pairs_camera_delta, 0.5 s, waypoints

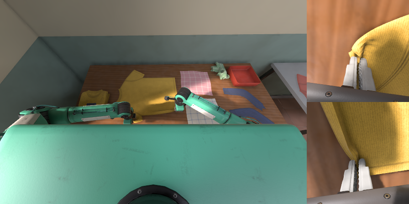R 175 53 794, 0 45 89, -1 -89 45, 5. L -157 137 752, 1 45 89, 0 -89 45, 5. Base. Head 0 63. Camera 1526, 0 -45 -89

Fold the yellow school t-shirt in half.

R: position x=+1 y=-1 z=+2 rotation rx=+0.2 ry=+0.1 rz=-0.1 grip=-2 | L: position x=-2 y=-3 z=+4 rotation rx=-0.1 ry=+0.1 rz=+0.4 grip=+2 | base forward=+1 left=+0 turn_left=+0.0
